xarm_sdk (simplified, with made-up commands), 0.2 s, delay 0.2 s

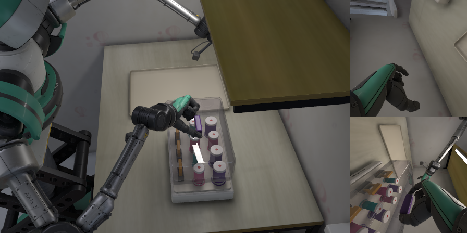R 515 -82 194, 71 0 -71, 1 100 1, 37, tips 15 10 124, 15 79 125, 6 45 63, -10 43 56, -22 42 51. L 757 227 154, 72 28 -64, -36 93 0, 53, tips 15 0 124, 15 -93 125, 6 -43 74, -10 -41 66, -21 -39 60. Base. Camera 416 -782 946, 4 70 -71, 100 -8 -3
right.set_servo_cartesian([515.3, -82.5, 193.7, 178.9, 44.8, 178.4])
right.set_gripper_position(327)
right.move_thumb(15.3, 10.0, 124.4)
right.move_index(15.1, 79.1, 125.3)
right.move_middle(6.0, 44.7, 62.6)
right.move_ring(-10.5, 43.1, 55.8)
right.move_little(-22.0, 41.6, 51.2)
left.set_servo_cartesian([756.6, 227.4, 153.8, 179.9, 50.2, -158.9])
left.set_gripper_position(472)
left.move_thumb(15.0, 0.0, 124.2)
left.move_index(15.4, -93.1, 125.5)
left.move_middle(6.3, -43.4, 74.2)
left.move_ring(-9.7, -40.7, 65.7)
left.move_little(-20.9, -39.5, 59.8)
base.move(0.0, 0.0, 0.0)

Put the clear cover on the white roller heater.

right.set_servo_cartesian([515.0, -82.8, 169.0, 178.9, 44.7, 178.5])
right.set_gripper_position(189)
right.move_thumb(15.0, 32.0, 121.4)
right.move_index(17.0, 58.0, 121.3)
right.move_middle(6.0, 44.8, 62.6)
right.move_ring(-10.7, 43.5, 55.5)
right.move_little(-21.3, 40.8, 51.4)
left.set_servo_cartesian([756.4, 227.5, 154.1, 179.9, 50.2, -158.8])
left.set_gripper_position(470)
left.move_thumb(15.0, -0.4, 124.2)
left.move_index(15.5, -92.7, 125.4)
left.move_middle(6.3, -43.4, 74.3)
left.move_ring(-9.8, -40.8, 65.2)
left.move_little(-20.7, -39.5, 60.0)
